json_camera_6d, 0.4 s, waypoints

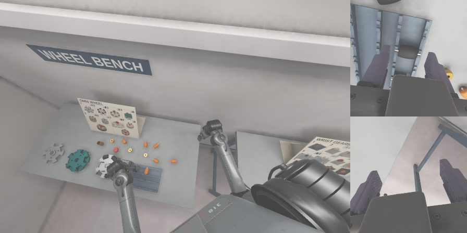R 217 142 845, 0 42 91, 88 -43 20, 94. L -306 356 796, 0 42 91, 17 -89 41, 57. Base. Camera 1809, 0 -42 -91
{"right": {"position": [0.217, 0.142, 0.845], "rotation": [-0.473, -0.802, 0.366, 0.881, -0.429, 0.199], "gripper": 0.094}, "left": {"position": [-0.306, 0.356, 0.796], "rotation": [-0.985, -0.155, 0.072, 0.171, -0.895, 0.413], "gripper": 0.057}, "base": [0.000, 0.000, 0.000]}

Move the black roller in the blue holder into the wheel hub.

{"right": {"position": [0.216, 0.141, 0.845], "rotation": [-0.473, -0.802, 0.365, 0.881, -0.429, 0.199], "gripper": 0.094}, "left": {"position": [-0.289, 0.362, 0.806], "rotation": [-0.984, -0.164, 0.075, 0.181, -0.897, 0.404], "gripper": 0.057}, "base": [0.000, 0.000, 0.000]}
